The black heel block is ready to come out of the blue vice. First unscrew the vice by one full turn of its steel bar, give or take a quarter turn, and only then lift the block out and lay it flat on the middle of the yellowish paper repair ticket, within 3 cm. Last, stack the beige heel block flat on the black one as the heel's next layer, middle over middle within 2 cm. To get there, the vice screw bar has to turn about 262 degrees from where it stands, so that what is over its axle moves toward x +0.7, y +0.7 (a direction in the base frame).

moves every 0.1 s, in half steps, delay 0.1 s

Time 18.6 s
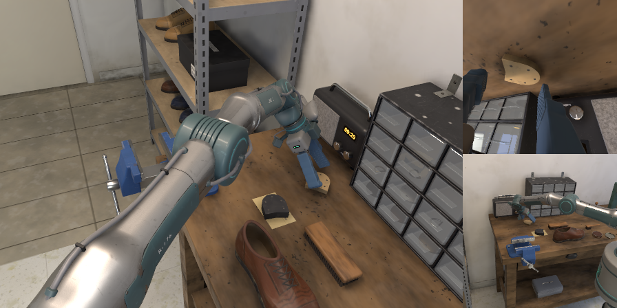C539 R574675449560579488532490594084e495601372

R507510487502500499460
R498502483500498500460
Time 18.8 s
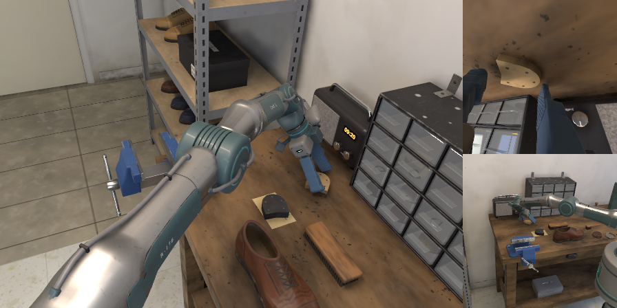C539 R576678448560579488532490594084e496605372

R493496488500498500460
R496496493502500499490
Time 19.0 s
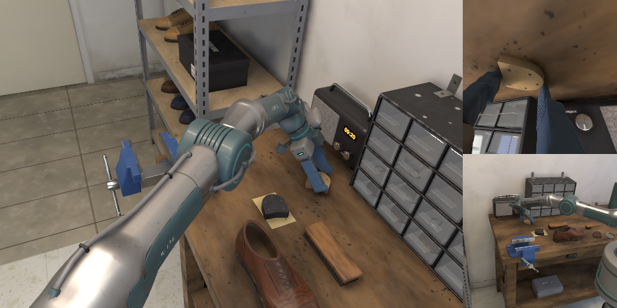C539 R576679447560579488531490595065e496601372

R497496495500502500490
R498496496500500500490
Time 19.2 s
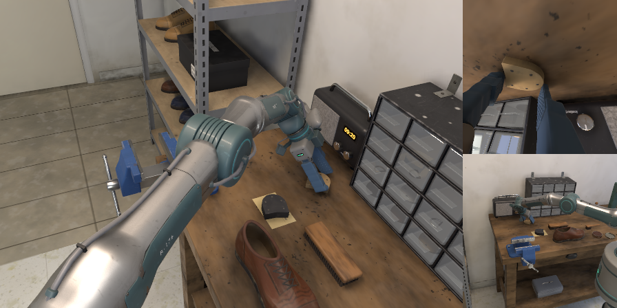C539 R576679446560579489531490595061e496600372

R495496496500500500490
hold
